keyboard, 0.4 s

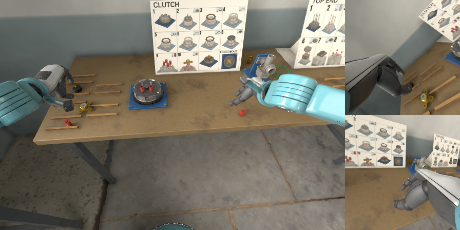R 219 403 386, -39 88 26, 55 0 84, 21, tips 15 21 125, 15 72 125, 6 43 74. L -334 361 393, -8 89 45, 12 45 -88, 22, tips 15 -21 124, 15 -72 125, 6 -43 73. Base. Camera 1302, 0 79 61, 100 0 0

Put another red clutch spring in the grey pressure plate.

R> d61 f23 s18 e1
